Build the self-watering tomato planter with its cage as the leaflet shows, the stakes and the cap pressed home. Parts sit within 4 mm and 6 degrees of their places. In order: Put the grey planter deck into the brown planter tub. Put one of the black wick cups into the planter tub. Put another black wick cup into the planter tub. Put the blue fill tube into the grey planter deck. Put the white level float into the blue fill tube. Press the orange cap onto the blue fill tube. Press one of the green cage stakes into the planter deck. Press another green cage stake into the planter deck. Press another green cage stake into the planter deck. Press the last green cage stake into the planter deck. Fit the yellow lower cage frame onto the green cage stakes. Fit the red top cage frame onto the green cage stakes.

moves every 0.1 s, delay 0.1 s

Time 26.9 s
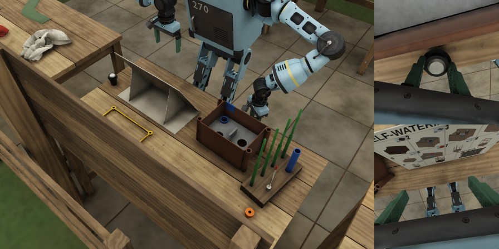C549 R476710549500600500423500564110e421647602 L579783500500600500462500593040e637679506

L500456499
L498449496500500499500
L496447493
L494448488
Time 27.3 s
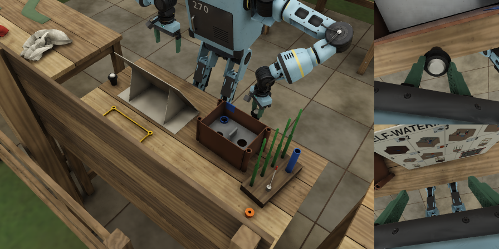C549 R476710549500600500423500564110e421647602 L579765499500600500462500593040e644673512

L492449483500501500500
L489451479
L486456475500501499500
L482464469500501499500
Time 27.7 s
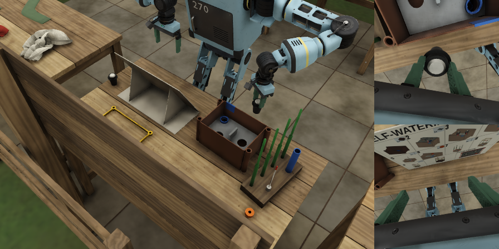C549 R476710549500600500423500564110e421647602 L575743493500600500464500593040e646670514

L479476465500501499500
L479500463500502500500e474500477
L480523464500502500500
L483538469
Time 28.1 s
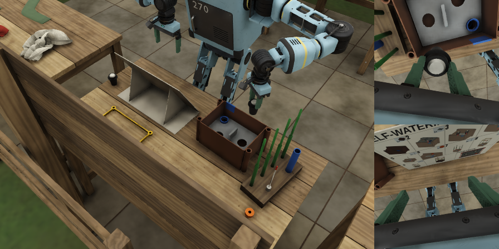C549 R476710549500600500423500564110e422647602 L567734479501600501466500594040e637670505

L486547476500501500500
L490549483
L495548490499501500500
L498538496
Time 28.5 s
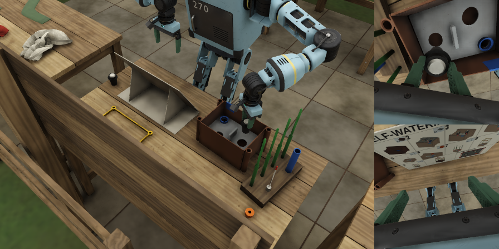C549 R476710549500600500423500564110e422647602 L561751467501600501467500594040e626675498

L500525499
L500513501
hold
hold
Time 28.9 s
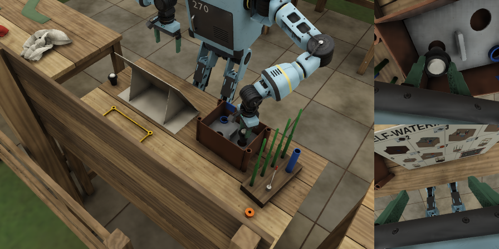C549 R476710549500600500423500564110e422647602 L560763466501600500467501595040e623678497

hold
L499506499501500500500
L498512498
L498516499e492503496
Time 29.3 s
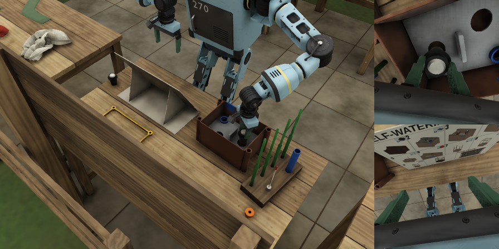C549 R476710549500600500423500564110e422647602 L560765466501600501467500595040e622679496

L499518499
L499523500
L500527501
L500522501
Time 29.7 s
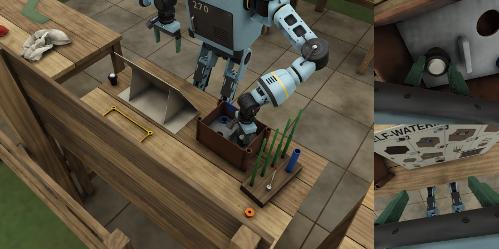C549 R476710549500600500423500564110e421647602 L560772465501600501467500595040e619681495

L500514500
L500507500
hold
hold
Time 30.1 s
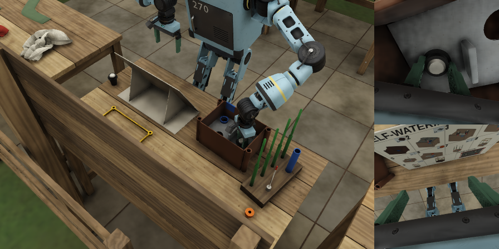C549 R476710549500600500423500564110e422647602 L560779465502600500467500595040e616684495

L500501500500500500512
hold
L500500500
hold
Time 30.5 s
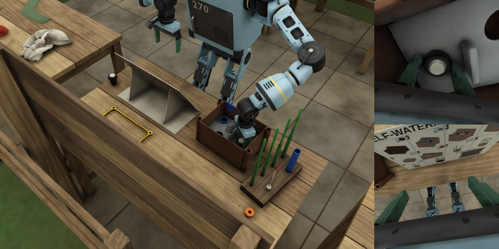C549 R476710549500600500423500564110e421647602 L560779465501600500467500595052e616684495

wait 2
R493503505500503500460 L500491500
R485506511500507500460 L501481499500500501500
R475511519500511500460 L501467496499500502500
R467515525500515500467 L502457495499500504500
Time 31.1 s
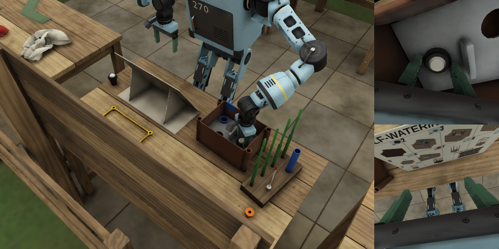C549 R473711551500600500426500567090e419648605 L560775465501600500467500595052e618683495

R462517528500518500500 L503450492498500506500
R459518530500519500500e480508544 L504447491498500506500
R459519531500519501500e482508546 L504446491498500506500
R459518530500519501500e485510546 L504447491498500507500
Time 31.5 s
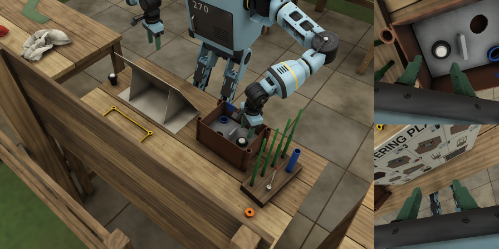C549 R457719563500600500445501584057e410652622 L561755462493600498468500595052e628676499

R459520530501519500500e488512545 L504447492498500507500
R459518530500519500500 L503446491498500507500
R459518530500519500500 L504446491498500506500
R459519530500519501500 L504447491498500506500
